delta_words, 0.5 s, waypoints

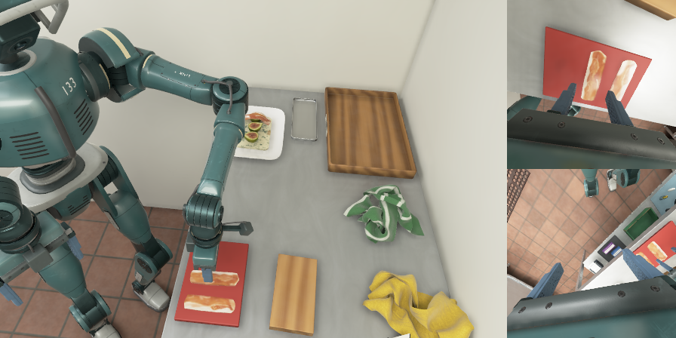R -357 659 350, 0 100 0, 65 0 76, 110. L -80 830 469, 0 100 0, -6 0 -100, 55. Base. Camera 902, 2 73 69, 100 -3 0

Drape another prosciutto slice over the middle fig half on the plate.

R right 0 L left 28 down 46 away 2 cw 1
